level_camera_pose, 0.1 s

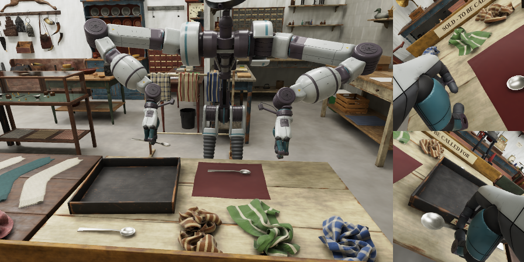R -219 511 1160, -1 100 -5, -14 -5 -99, 0, tips 24 44 133, 28 68 135, 9 56 81. L 346 512 1013, 0 100 -1, 11 1 99, 13, tips 24 -35 134, 26 -82 135, 8 -54 93. Base. Camera 1402, -1 36 93, 100 2 0
R445628540499600495486495401000t500500500i500500500m500500500 L586628503500600499511501599013t500500500i500500500m500500500 B500500500

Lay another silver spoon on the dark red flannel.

R449627539499600495486495401000t501502499i500497498
